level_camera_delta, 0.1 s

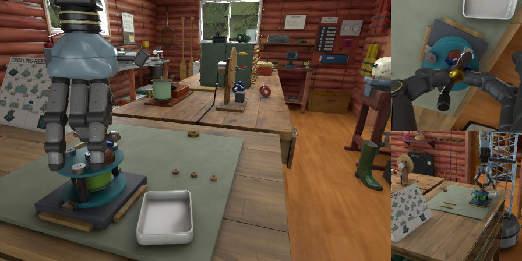R -181 164 408, 0 100 0, 5 0 -100, 15, tips 0 -21 158, 30 95 176, 0 18 159, -30 95 176. Camera 1223, 0 35 93, 100 -1 0

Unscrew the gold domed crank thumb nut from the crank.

R504500499500449500485t500508496i500500500m500488494r500500500
